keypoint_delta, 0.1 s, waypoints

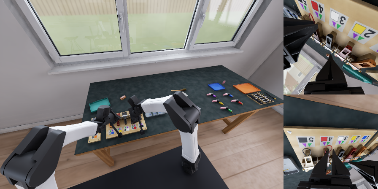R -70 665 377, -39 89 24, -90 -31 -31, 12. L -162 638 407, 20 61 76, -71 63 -32, 0. Camera 710, 0 69 72, 100 0 0

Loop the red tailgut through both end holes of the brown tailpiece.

R502500493497499498505502502 L501500500500500501500500501
